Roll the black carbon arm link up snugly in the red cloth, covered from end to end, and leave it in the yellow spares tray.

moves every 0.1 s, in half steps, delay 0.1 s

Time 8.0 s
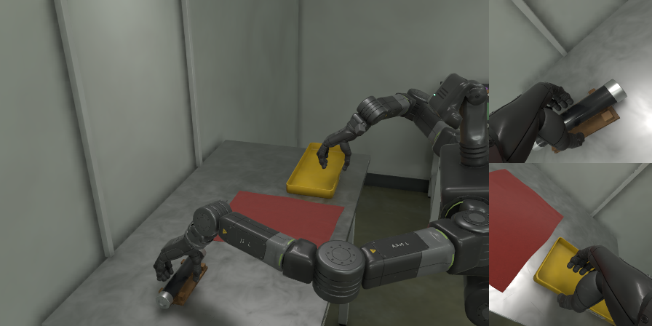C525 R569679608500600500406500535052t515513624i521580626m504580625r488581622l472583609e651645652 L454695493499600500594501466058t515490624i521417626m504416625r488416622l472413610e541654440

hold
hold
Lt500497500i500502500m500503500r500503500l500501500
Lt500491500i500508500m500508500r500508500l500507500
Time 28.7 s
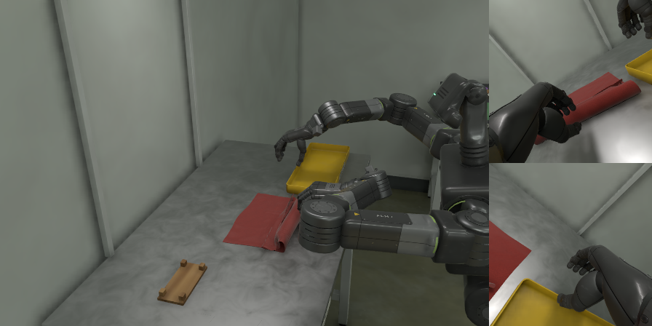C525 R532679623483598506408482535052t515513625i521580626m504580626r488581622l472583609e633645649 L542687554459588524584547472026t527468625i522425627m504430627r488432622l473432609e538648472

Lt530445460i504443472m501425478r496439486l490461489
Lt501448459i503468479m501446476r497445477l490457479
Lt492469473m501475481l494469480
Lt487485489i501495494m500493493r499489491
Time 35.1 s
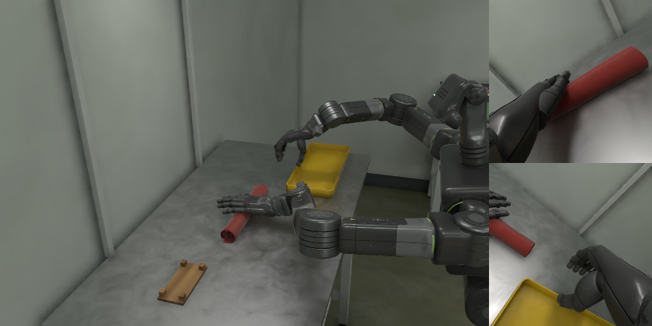C525 R532679623483598506408482535052t515513625i521580626m504580626r488581622l472583609e633646649 L492707574459588525583547472029t555395573i526356597m504346602r483356598l460380588e538657477

L408510533i500500499l500497498e510516555
L408516533l500499499e515520564
L408516533e521524572
L414516531t500500501
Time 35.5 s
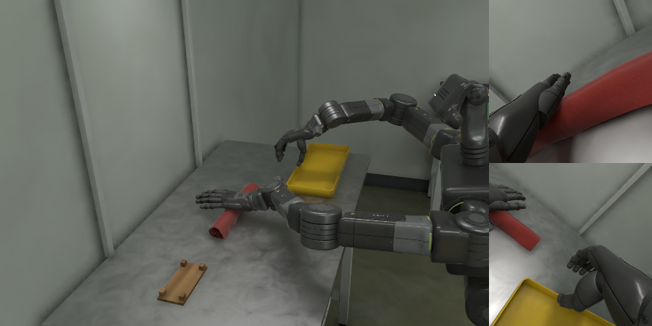C525 R532679623483598506408482535052t515513625i521580626m504580626r488581622l472583609e633646649 L473707581460588525584546472030t555397575i526357596m504346602r482355598l460379588e540658489

L432514525t501500500l500501501
L452510516l500498497
L473502507
L488492501t500500499
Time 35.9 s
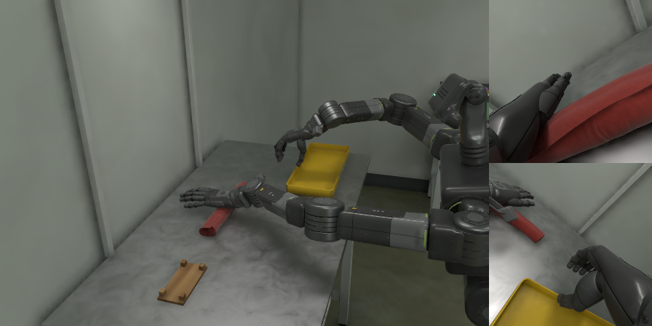C525 R532679623483598506408482535052t515513625i521580626m504580626r488581622l472583609e633645649 L463707585461589524584545471030t556397575i526357596m504346602r482356598l461380589e544662500

L496474498l499497496
L499458498
L500454497t500499500
L502466496
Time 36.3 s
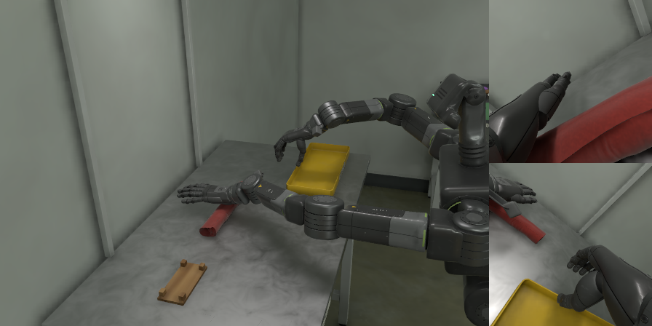C525 R532679623483598506408483535052t515513625i521580626m504580626r488581622l472583609e633645649 L462703585459588524584546471030t556397575i526357596m504346602r482356598l461380589e544660499

hold
L502492499
hold
hold
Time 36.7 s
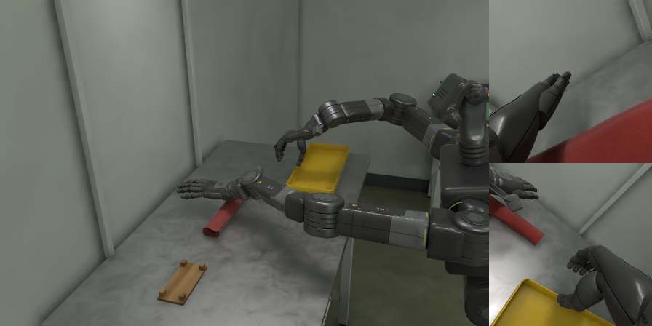C525 R532679623483598506408482535052t515513625i521580626m504580626r488581622l472583609e633645649 L462700585459588524584547471029t555396575i526357596m504346602r482356598l461380588e544658499

hold
L502498496
hold
L502498493
hold
L502498496
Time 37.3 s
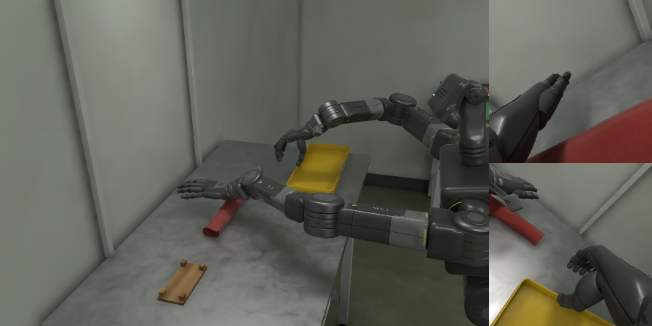C525 R532679623483598506408482535052t515513625i521580626m504580626r488581622l472583609e633645649 L462700585459588524584547471029t555396575i526357596m504346602r482356598l461380588e543658498

hold
hold
hold
R489498485t500496500i500504500m500504500r500504500l500504500 L505496479e493490480
R474500472t500490500i500510500m500510500r500510500l500508499 L506494458498500501500
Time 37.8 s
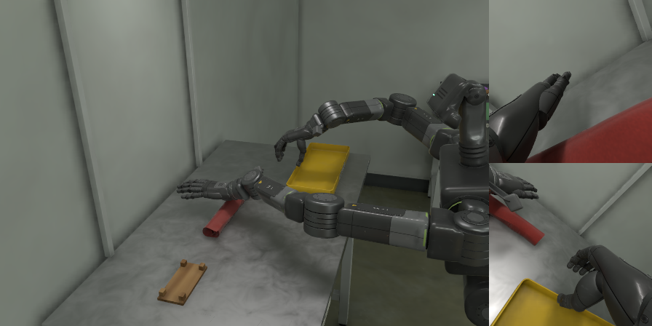C525 R532679623483598506408482535052t515513625i521580626m504581626r488581622l472583609e632645649 L462700585459588524584547471029t555396575i526357596m504346602r482356598l461380588e543658498

R452502451 L509488424
R437504437l501504499 L513486403497500500500
R427504427l500502499 L514484388497500500500e476474383
R423504425l500501500 L515484385496500501500e486472383
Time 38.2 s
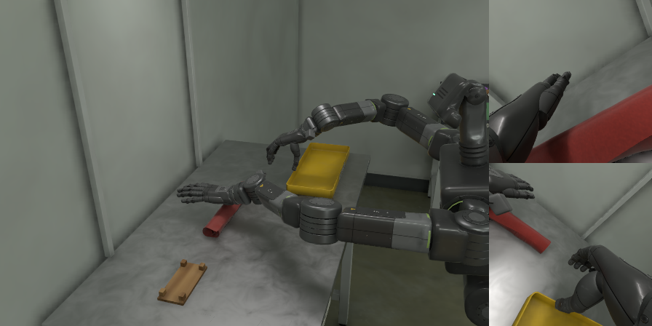C525 R523680614484598506408483535071t515504625i521590626m504590626r488590622l473591608e619644643 L464698571458588523583547471029t555396575i526357596m504346602r482356598l461380588e538653479

R423504425 L516484384e493476386
R424504427 L518484385496500501500e501482390
R423504425 L516484384496500501500e509482391
R423504425 L516482384496500501500e516484397
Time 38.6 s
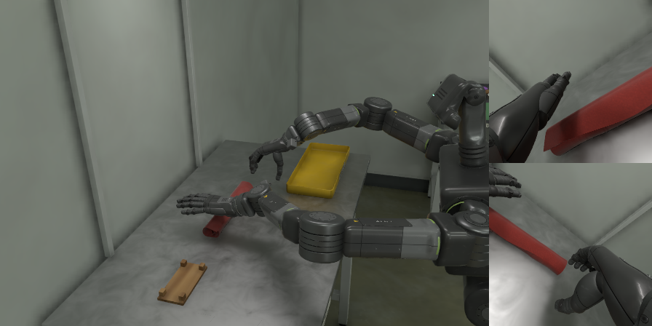C525 R507681600484599506408483535072t515503625i521590626m504590626r488591622l472592608e602643632 L467696549457588521583548470029t555396575i526357596m504346602r482356598l461380588e538649457

R424506424 L516484384496500501500e523486396
R424506427 L516484387e528490400
R425504428 L515484389496500501500e535488402
R427504432 L516486394
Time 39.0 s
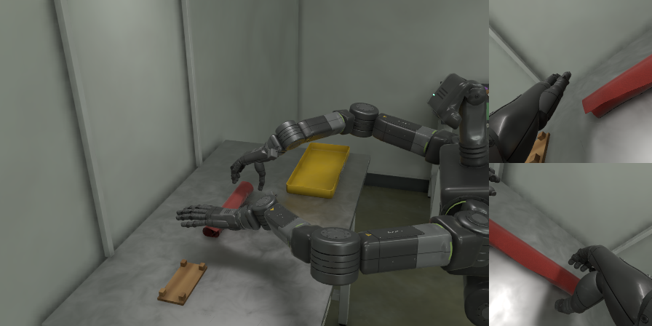C525 R494682588484599506408483535072t515503625i521590626m504590626r488591622l472592608e592644620 L469693530456588519582548469029t555396575i526357596m504346602r482356598l461380588e541647441

R443502445 L514486415496498501500
R462500461 L511490440
R483500483 L506492471
R495498496
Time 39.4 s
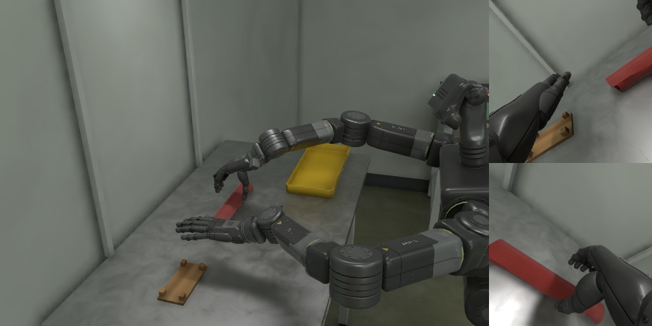C525 R482683576484599506408483535072t515503625i521590626m504590626r488591622l472592608e582645603 L471691512455588517582548469029t555396575i526357596m504346602r482356598l461380588e548646426

hold
hold
L503498500
hold
